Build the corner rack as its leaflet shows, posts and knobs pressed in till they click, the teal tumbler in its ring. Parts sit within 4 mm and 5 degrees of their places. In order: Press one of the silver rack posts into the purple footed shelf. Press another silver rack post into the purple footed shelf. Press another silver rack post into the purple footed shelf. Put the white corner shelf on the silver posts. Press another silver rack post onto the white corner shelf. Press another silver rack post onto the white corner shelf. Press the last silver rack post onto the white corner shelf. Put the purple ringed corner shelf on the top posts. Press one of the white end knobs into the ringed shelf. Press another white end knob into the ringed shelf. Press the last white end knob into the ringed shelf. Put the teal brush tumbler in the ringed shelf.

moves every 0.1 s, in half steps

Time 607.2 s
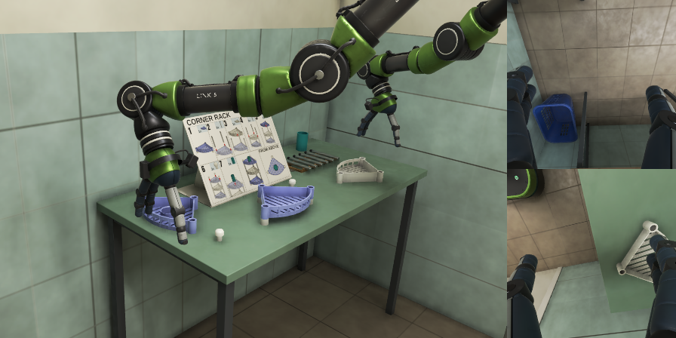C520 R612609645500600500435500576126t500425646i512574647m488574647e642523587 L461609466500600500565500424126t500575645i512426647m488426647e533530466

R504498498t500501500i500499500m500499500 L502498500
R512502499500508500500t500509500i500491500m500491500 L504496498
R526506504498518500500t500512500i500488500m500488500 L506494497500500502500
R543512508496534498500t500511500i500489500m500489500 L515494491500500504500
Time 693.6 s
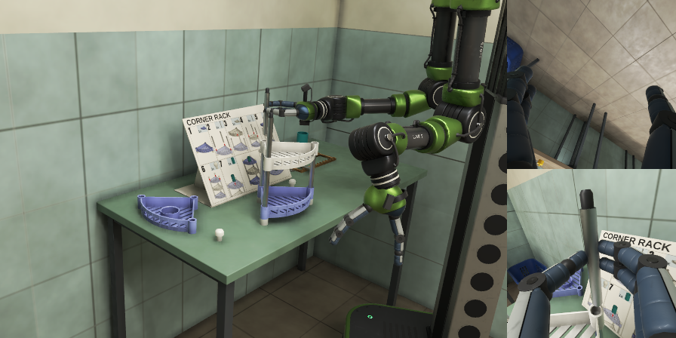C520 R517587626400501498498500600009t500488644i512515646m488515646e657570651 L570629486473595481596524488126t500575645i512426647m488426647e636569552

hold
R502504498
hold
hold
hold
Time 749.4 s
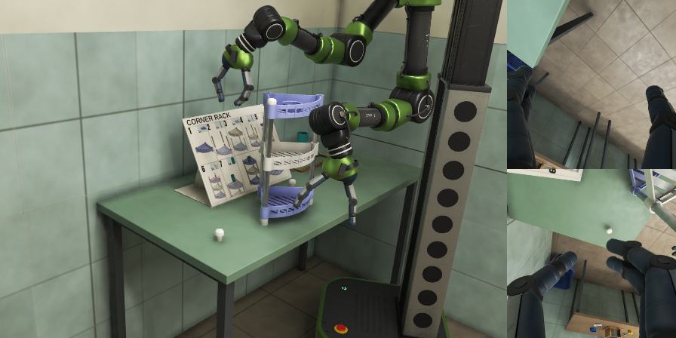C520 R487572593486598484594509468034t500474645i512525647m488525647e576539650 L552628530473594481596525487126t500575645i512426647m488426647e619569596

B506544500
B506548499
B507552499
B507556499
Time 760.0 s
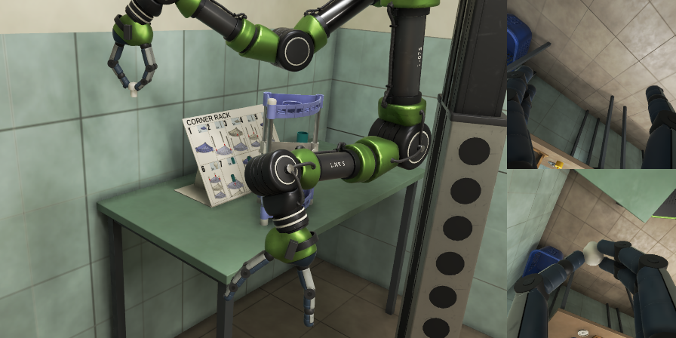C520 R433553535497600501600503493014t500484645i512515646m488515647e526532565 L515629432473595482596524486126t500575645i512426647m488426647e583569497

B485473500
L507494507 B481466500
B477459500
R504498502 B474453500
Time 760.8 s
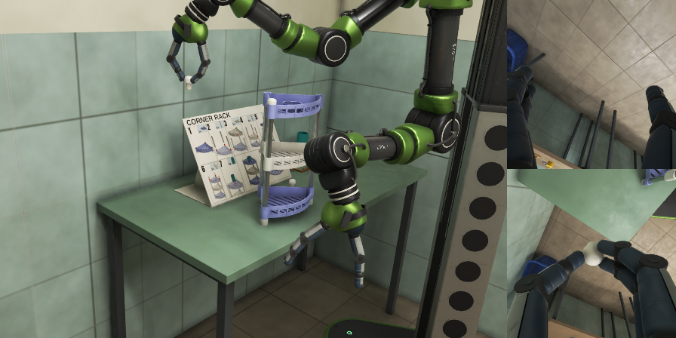C520 R464553569497600501600503493014t500484645i512515646m488515647e554532596 L546629465473595481596524486126t500575645i512426647m488426647e611569528

Rt500522490m500477489 B465436500
B464436500
B465437500
B466439500
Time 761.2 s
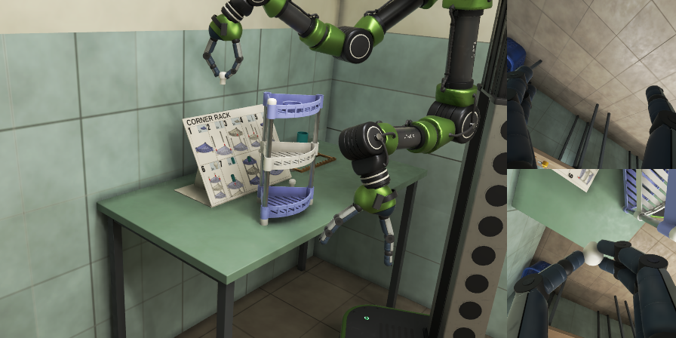C520 R484552592496600501600504493014t500484645i512515646m488515646e574532618 L567628488473594481596525486126t500575645i512426647m488426647e631569550

B468441500
B470445500
B472450500
B475455500
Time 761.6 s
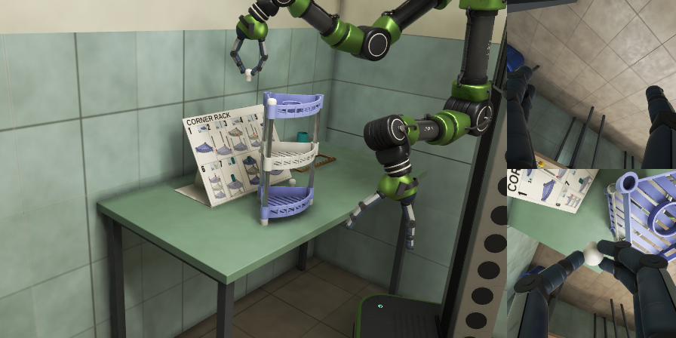C520 R502553611497600500600504493014t500484645i512515646m488515646e592532638 L584628507473594481596525486126t500575645i512426647m488426647e649569570

B479461500
B483468500
B486476500
B490484500
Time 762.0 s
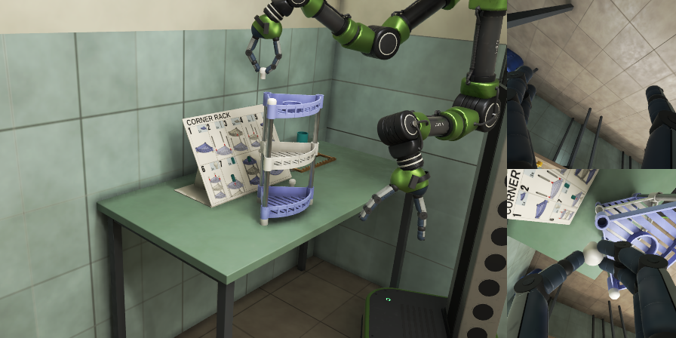C520 R511553622496600500600504493014t500484645i512515646m488515646e603532650 L593628518473594481596525486126t500575645i512426647m488426647e659569582

B495492500
hold
hold
hold
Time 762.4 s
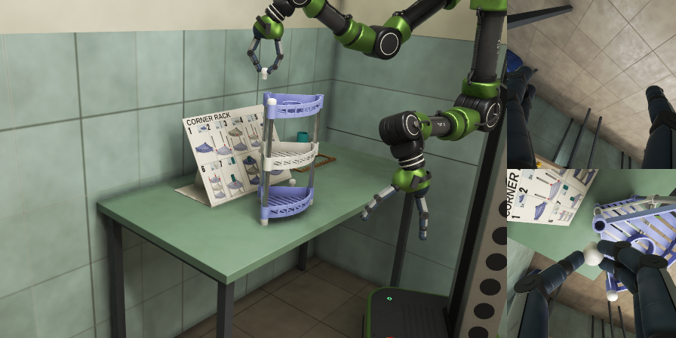C520 R512553622497600501600503493014t500484645i512515646m488515646e604532652 L594629518473595481596524486126t500575645i512426647m488426647e661569583

hold
hold
hold
hold
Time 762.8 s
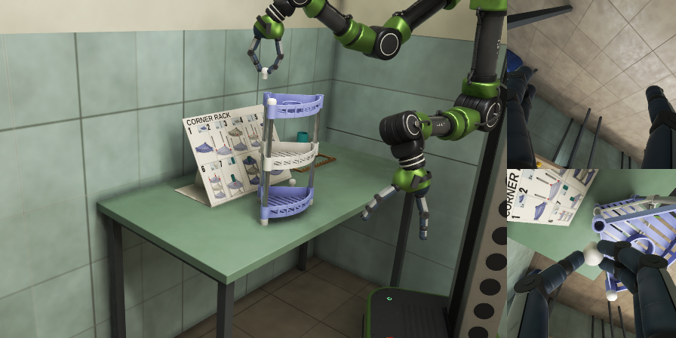C520 R512553622497600501600504493014t500484645i512515646m488515646e605532652 L594629518473594481596525486126t500575645i512426647m488426647e661569583

hold
hold
hold
hold
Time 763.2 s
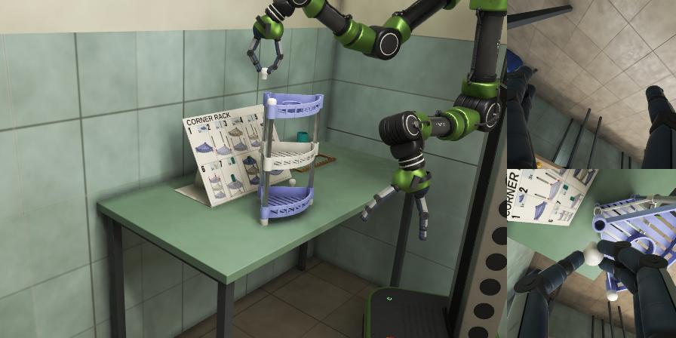C520 R512553622497600501600503493014t500484645i512515646m488515646e605532652 L594629518473595481596524486126t500575645i512426647m488426647e661569583

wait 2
R504498502
R504498502
hold
R506498504
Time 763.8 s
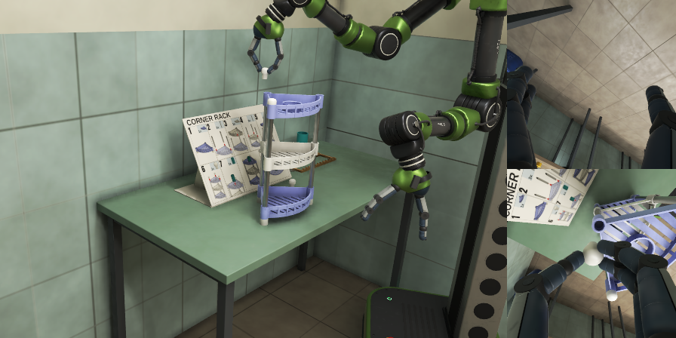C520 R512553622497600501600503493014t500484645i512515646m488515646e605532652 L594629518473595481596524486126t500575645i512426647m488426647e661569583

R507496507
R509494511500500498500
R511492513
R513492517498500496500m500476488
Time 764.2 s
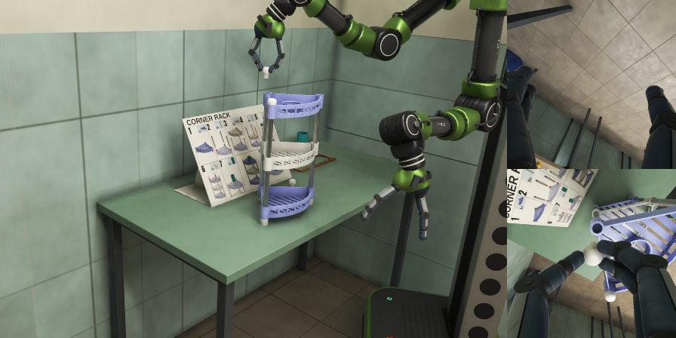C520 R513552623497600501600503493014t500484645i512515646m488515646e605532652 L594629518473595481596524486126t500575645i512426647m488426647e661569583

R514496519
R514506519498500496500
R515520517
R513536513
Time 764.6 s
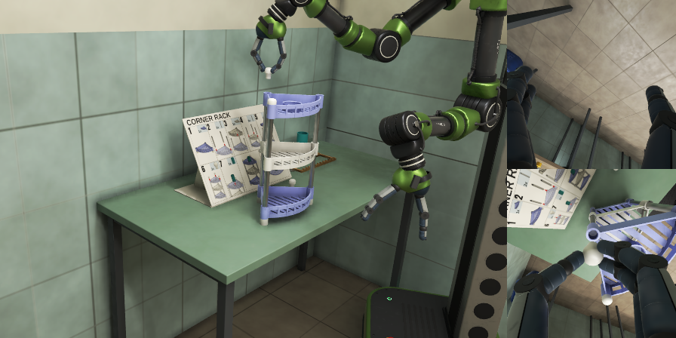C520 R515554626499600500600501493014t500484645i512515646m488515646e605534654 L594629518473595481596524486126t500575645i512426647m488426647e661569583

R509544509500500498500
R505534506
R504520504
hold
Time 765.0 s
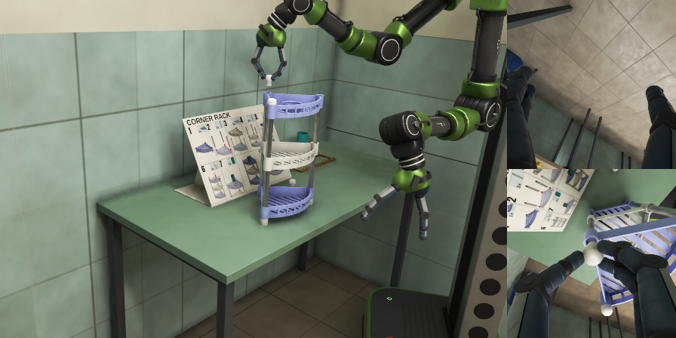C520 R515559627500600500600500493014t500484645i512515646m488515646e607536655 L594629518473595481596524486126t500575645i512426647m488426647e661569583

R504502502
hold
hold
hold
R502502500
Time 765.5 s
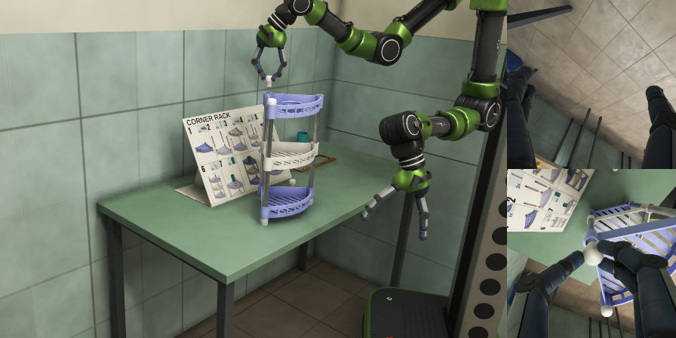C520 R516559627500600500600500493014t500484645i512515646m488515646e607537655 L594629518473595481596524486126t500575645i512426647m488426647e661569583

R500506500498500498500
R498510498498500496500
R498512498499500494500
R498514498
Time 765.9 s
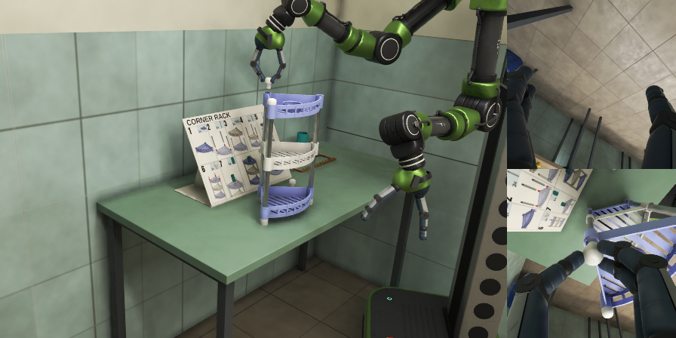C520 R515561626502600500600498493014t500484645i512515646m488515646e607536655 L594629518473595481596524486126t500575645i512426647m488426647e661569583

R500514498498500496500
R500514500
R502512500
R502512502
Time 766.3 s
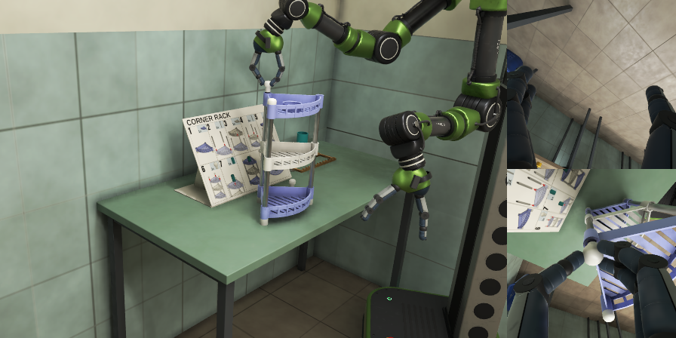C520 R515563626504600499600496493014t500484645i512515646m488515646e606535655 L594629518473595481596524486126t500575645i512426647m488426647e661569583

R502512502
R502514502t500521491i500483493
R504514502
R504516502
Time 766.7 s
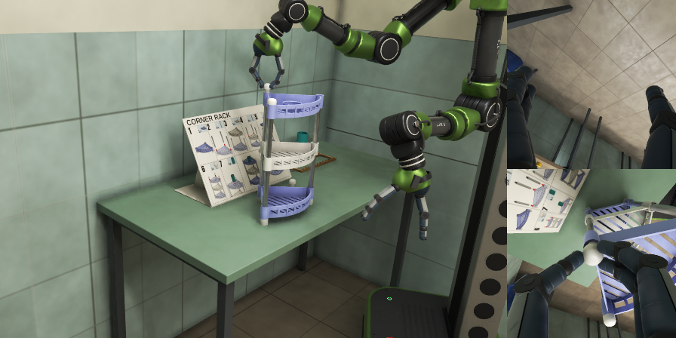C520 R515566626504600499600496493014t500483645i512515646m488514646e607536655 L594629518473595481596524486126t500575645i512426647m488426647e661569583

R504514500
R502514500
R504514500
R504512502
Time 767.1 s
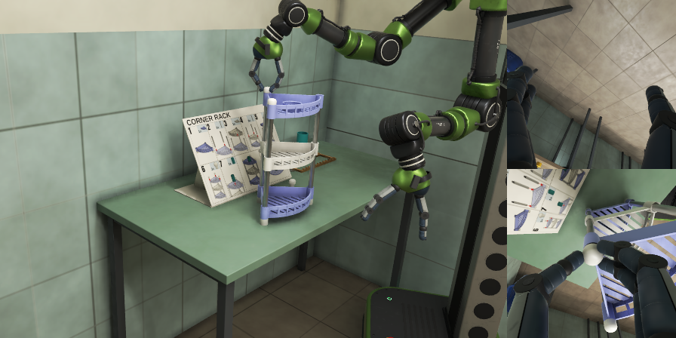C520 R515568626504600499600496493014t500483645i512515646m488514646e607537655 L594629518473595481596524486126t500575645i512426647m488426647e661569583

R504512502
R502516502
R502518502
hold
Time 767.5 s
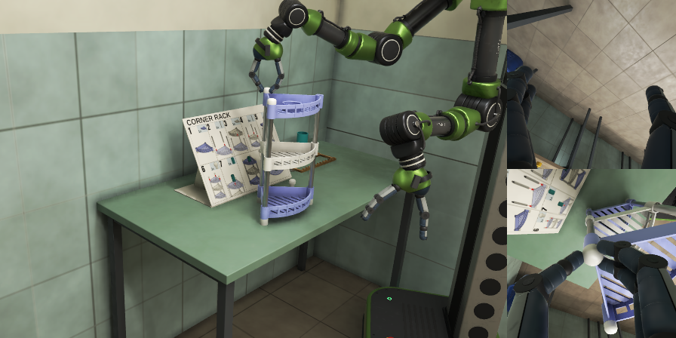C520 R514569626503600499600497493014t500483645i512515646m488514646e607537655 L594629518473594481596525486126t500575645i512426647m488426647e661569583

R504516500
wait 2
R504512500t500515494i500488496m500483493
R504506502t500505498i500496499m500495498
R504502502500500500500t500499500i500501500m500501500
R504500502t500498500i500502500m500502500
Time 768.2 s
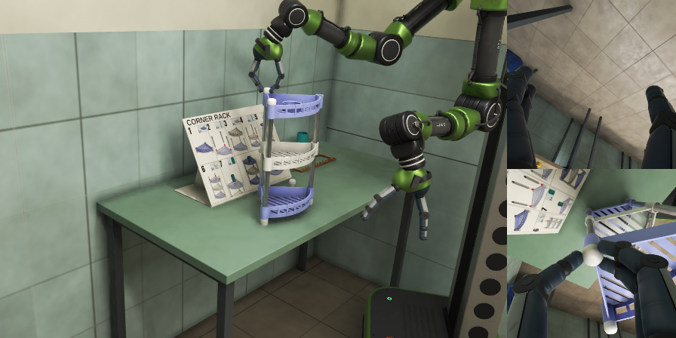C520 R514569626503600499600497493016t500482645i512515646m488516646e607537655 L594629518473594481596525486126t500575645i512426647m488426647e661569583

R504498500t500497500i500503500m500503500
Rt500496500i500505500m500504500
R504494502t500493500i500509500m500508500
R504488502i500509500m500508500
